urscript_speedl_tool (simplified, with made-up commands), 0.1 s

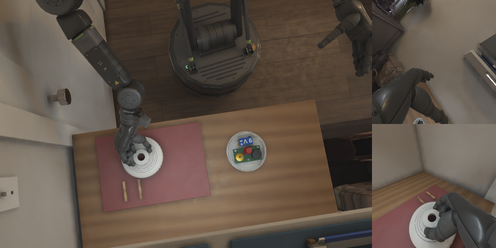R -145 953 19, 41 76 -50, -77 0 -63, 34, tips 15 13 124, 15 80 126, 6 43 74, -10 41 66, -21 39 60. L 374 665 247, -52 5 -85, -85 -4 52, 96, tips 15 12 123, 21 -106 124, 4 -106 125, -13 -107 122, -28 -104 102. Base. Camera 1826, 0 99 13, 100 0 0

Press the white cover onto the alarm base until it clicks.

right: speedl(in_tool([0.036, -0.001, -0.038, 0.00, 0.00, 0.00]), a=5)
right: rq_move(169)
right: set_thumb([0.000, -0.023, 0.000])
right: set_index([0.000, -0.011, 0.000])
right: set_middle([0.000, 0.000, 0.000])
right: set_ring([0.000, 0.000, 0.000])
right: set_little([0.000, 0.000, 0.000])
left: speedl(in_tool([0.000, 0.000, 0.000, 0.00, 0.00, 0.00]), a=5)
left: rq_move(0)
left: set_thumb([0.000, 0.000, 0.000])
left: set_index([0.000, 0.000, 0.000])
left: set_middle([0.000, 0.000, 0.000])
left: set_ring([0.000, 0.000, 0.000])
left: set_little([0.000, 0.000, 0.000])
set_base([0.000, 0.000, 0.00])
